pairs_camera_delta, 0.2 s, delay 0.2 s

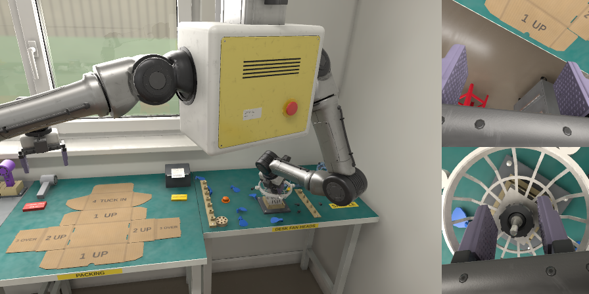R 236 172 1290, 30 64 71, 76 28 -58, 45. L -536 51 916, -3 91 41, 87 -18 46, 94. Base. Camera 1540, 3 -91 -41

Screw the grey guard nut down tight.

R: position x=+0 y=+2 z=+1 rotation rx=-6.4 ry=-2.6 rz=+5.2 | L: position x=+0 y=+0 z=+0 | base forward=+0 left=+0 turn_left=+0.0
